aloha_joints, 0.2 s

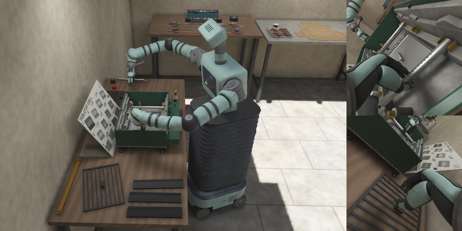R joints 44 85 -41 80 146 -75 -47, 497 -437 127, 0 0 -100, 47 88 0, 27, tips 12 20 105, 17 59 105, 3 60 105. L joints 77 34 -62 63 136 -89 -48, 548 59 87, 0 1 -100, 34 94 1, 13, tips 13 -25 105, 18 -51 106, 4 -51 105. Torso joints 222. Base. Camera 825 1362 1176, -27 -76 -59, -94 33 1
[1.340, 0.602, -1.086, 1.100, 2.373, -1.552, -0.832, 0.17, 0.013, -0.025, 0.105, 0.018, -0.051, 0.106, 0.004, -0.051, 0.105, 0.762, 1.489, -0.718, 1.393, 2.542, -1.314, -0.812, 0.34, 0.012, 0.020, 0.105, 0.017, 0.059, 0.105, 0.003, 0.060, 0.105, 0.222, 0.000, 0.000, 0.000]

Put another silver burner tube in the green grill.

[1.342, 0.604, -1.086, 1.106, 2.373, -1.552, -0.827, 0.18, 0.013, -0.024, 0.105, 0.018, -0.051, 0.106, 0.004, -0.052, 0.105, 0.659, 1.580, -0.712, 1.469, 2.458, -1.057, -0.688, 0.34, 0.012, 0.019, 0.105, 0.017, 0.058, 0.105, 0.003, 0.060, 0.105, 0.221, 0.000, 0.000, 0.000]
